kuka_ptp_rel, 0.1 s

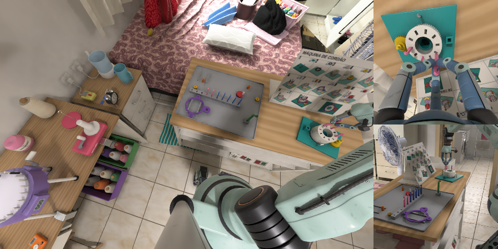R joints 43 47 67 7 60 -84, 448 -431 132, 1 1 -100, 79 61 2, 4, tips 0 -10 146, 9 5 146, -8 5 146. Torso joints 280. Base. Camera 26 225 704, 35 10 -93, 26 -96 0

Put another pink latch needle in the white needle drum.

PTP_REL {A1 -0.42, A2 0.07, A3 -0.20, A4 -1.33, A5 0.17, A6 0.57}
GRIP(0.0)
